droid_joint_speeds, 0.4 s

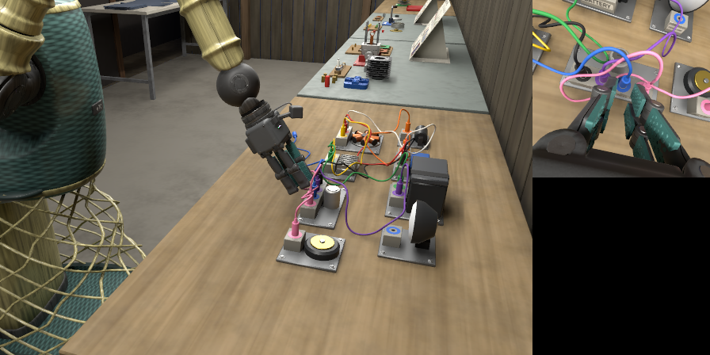R joints 149 -8 -6 123 -16 7 31, 739 -258 64, 55 -12 -83, -23 -97 -1, 22. Torso joints 489. Base. Camera 755 -1140 501, -8 89 -44, 100 10 0

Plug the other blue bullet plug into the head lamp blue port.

[0.42, 0.29, 0.33, -0.02, 0.19, -0.84, 0.20, 0.73, -0.002, 0.000, 0.000, 0.000]
